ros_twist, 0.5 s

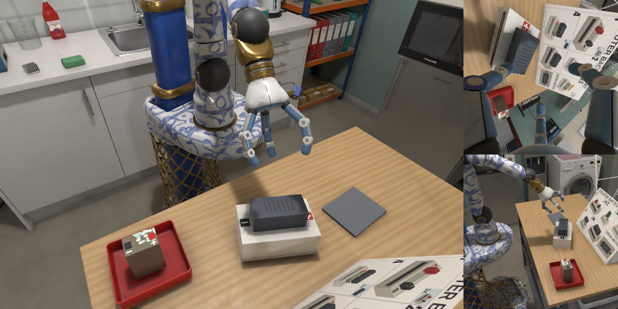R 455 -192 255, 57 -28 -78, 57 -54 61, 99, tips 0 -58 147, 50 29 146, -49 29 146. Camera 686 -561 623, -52 54 -66, 72 69 0

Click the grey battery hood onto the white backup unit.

finished: true
